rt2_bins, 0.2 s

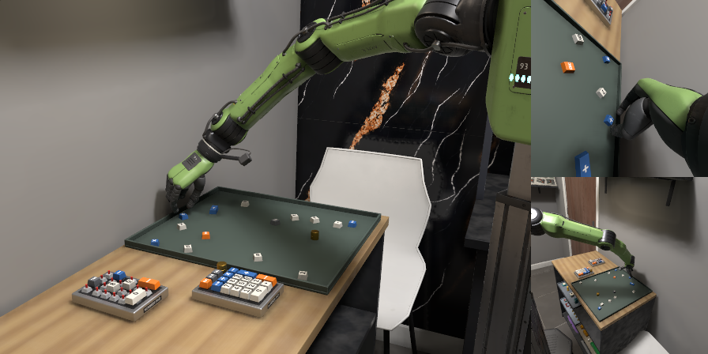R 241 -740 38, -3 -37 -93, 100 2 -4, 12, tips 15 27 124, 15 66 126, 6 44 74, -10 40 66. Base. Camera 830 326 500, -59 -75 -31, -79 62 1

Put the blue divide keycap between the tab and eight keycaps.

0 127 128 124 126 126 128 222 128 128 128 128 128 128 128 128 128 128 128 128 128 128 128
